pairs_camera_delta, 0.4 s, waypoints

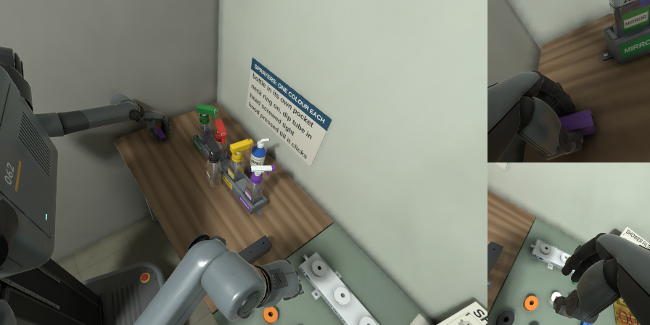R 58 271 589, -10 64 77, 93 -22 30, 33, tips 17 22 123, 26 72 124, 6 71 124, -15 71 121. L -377 -132 1217, 7 73 68, -65 55 -53, 33, tips 17 -25 123, 26 -73 124, 6 -76 124, -15 -76 121. Base. Camera 907, 9 -64 -77

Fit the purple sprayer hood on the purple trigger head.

R: position x=+0 y=+0 z=+0 thumb thumb_x=+0 thumb_y=+0 thumb_z=+0 index index_x=+0 index_y=+0 index_z=+0 middle middle_x=+0 middle_y=+0 middle_z=+0 ring ring_x=+0 ring_y=+0 ring_z=+0 | L: position x=-1 y=+1 z=+1 rotation rx=+0.1 ry=+0.0 rz=+0.0 grip=+1 thumb thumb_x=+0 thumb_y=+2 thumb_z=+0 index index_x=+0 index_y=+2 index_z=+0 middle middle_x=+0 middle_y=+3 middle_z=+0 ring ring_x=+0 ring_y=+4 ring_z=+0 | base forward=+0 left=+0 turn_left=+0.0
